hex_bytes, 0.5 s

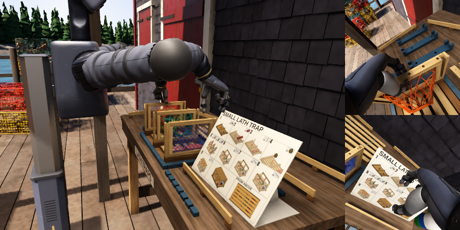R 158 234 927, -2 100 0, 93 2 38, 59, tips 15 10 124, 24 84 125, 6 84 125, -10 40 66, -22 39 59. L -36 345 1480, 22 97 8, 30 1 -95, 23, tips 16 -28 125, 23 -67 125, 6 -66 126, -10 -43 57, -22 -41 51. Base. Camera 545, 0 27 96, 100 -2 0

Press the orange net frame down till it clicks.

80080080080080080061080080080080080080080080080080080080080080080081E7FE786800800800BD280080080080080080080080080080180883C7F6803838800800800
